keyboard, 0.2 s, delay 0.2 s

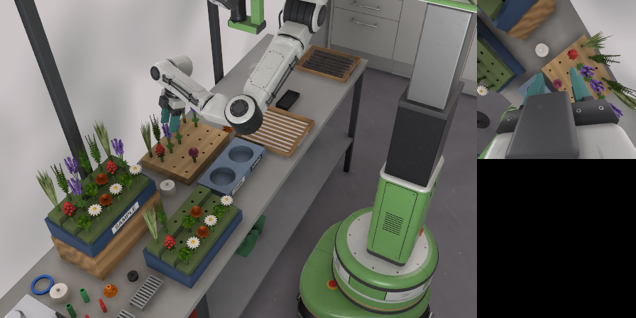R -302 1189 1399, -26 95 -16, -53 0 85, 52. Base. Camera 2192, -3 70 71, 100 5 0

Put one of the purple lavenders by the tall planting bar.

> f8 w43 e1 j1
